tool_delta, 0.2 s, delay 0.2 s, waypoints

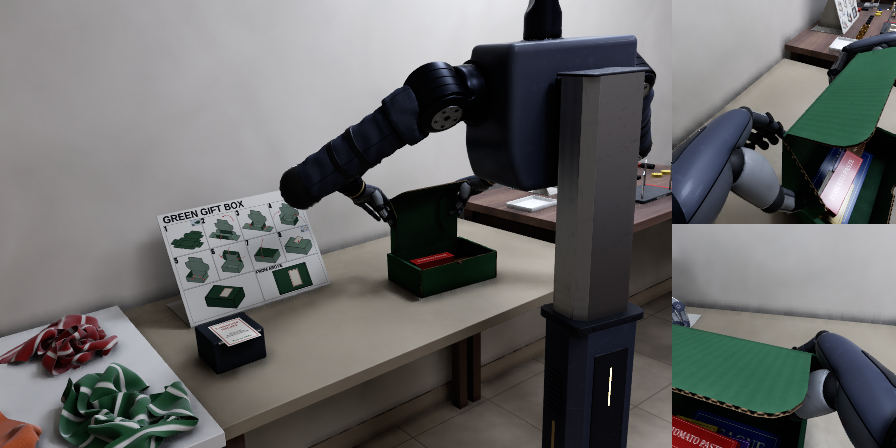R 299 490 1713, -53 82 -23, -41 -1 91, 2, tips 15 40 122, 21 57 124, 4 58 123, -12 60 121, -28 58 109. L 123 473 1624, 56 82 -9, -16 0 -99, 69, tips 14 -4 125, 21 -88 125, 4 -89 125, -12 -89 122, -27 -90 109. Base. Camera 658, -2 28 96, 100 7 0

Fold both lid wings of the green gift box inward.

R499499502501499500498t504517494i499489496m501489494r501495498l500501500 L509494519503500496472t501482499i500510500m500507500r500505500l500505500 B500500500
